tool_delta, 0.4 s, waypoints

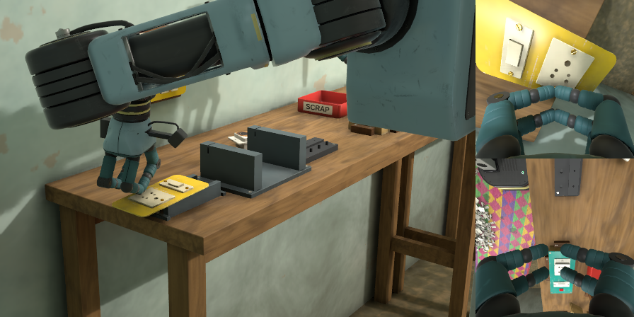R 265 290 1483, 0 100 0, -79 0 62, 14, tips 19 -15 109, 19 15 109, -19 15 109, -19 -15 110. L -171 409 1079, -7 99 9, -31 6 -95, 0, tips 19 6 109, 19 -6 109, -19 -4 108, -19 5 108. Base. Camera 434, 0 31 95, 100 0 0

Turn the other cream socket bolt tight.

R500500500500500500499t500500500i500500500m500500500r500500500 L503491500504500534500t500488490i500517484m500516485r500484486 B499500500
